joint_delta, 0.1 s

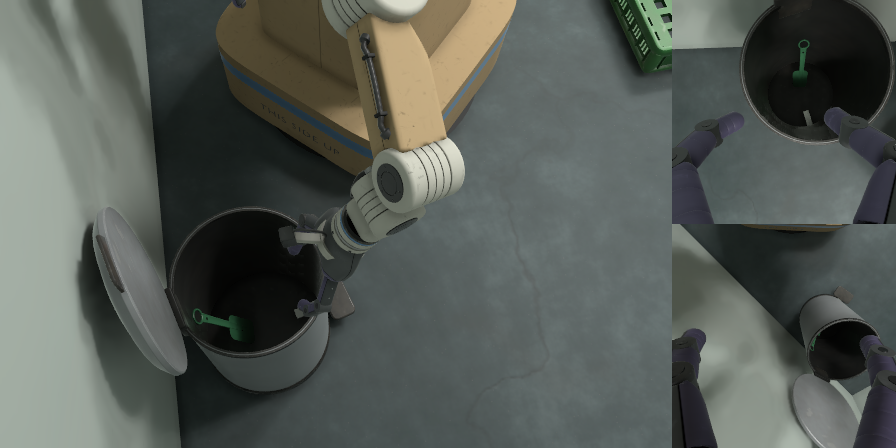R joints 163 -11 -104 73 -84 54 81, 409 -16 687, 0 0 -100, 0 100 0, 126, tips 0 -74 146, 0 74 147. L joints 128 -12 121 77 75 -6 -109, 610 288 468, 34 -33 -88, -70 -71 0, 66, tips 0 42 142, 0 -41 143. Torso joints 38. Camera 835 512 1418, -31 -22 -92, -58 82 0

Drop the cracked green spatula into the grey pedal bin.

R495501502503502495504500 L549545533545498562425500t500500500i500501499 T502
